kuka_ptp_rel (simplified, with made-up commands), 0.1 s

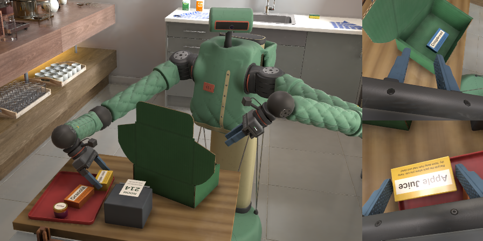R joints 68 21 -48 65 -84 101 -74, 941 -78 35, -27 58 -77, 91 42 0, 103. L joints 82 69 -63 106 -65 67 -30, 768 344 240, 31 -68 -66, -91 -41 -1, 40. Torso joints 586. Base. Camera 1974 843 884, -79 -45 -41, -51 86 3

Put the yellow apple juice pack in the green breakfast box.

R: GRIP(90.1)
